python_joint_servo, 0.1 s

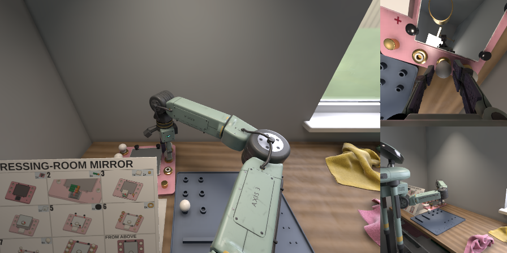R joints 38 98 -83 96 -82 96 -54, 744 98 68, 0 0 -100, 93 38 0, 42. Torso joints 601. Base. Camera 244 0 549, 83 0 -56, 0 -100 0
arm.servo_j([0.658, 1.702, -1.451, 1.667, -1.424, 1.678, -0.935])
arm.gripper.move(0.042)
torso.move(0.601)
base.move(0.000, 0.000, 0.000)

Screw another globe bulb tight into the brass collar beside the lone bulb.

arm.servo_j([0.655, 1.685, -1.437, 1.668, -1.441, 1.694, -1.420])
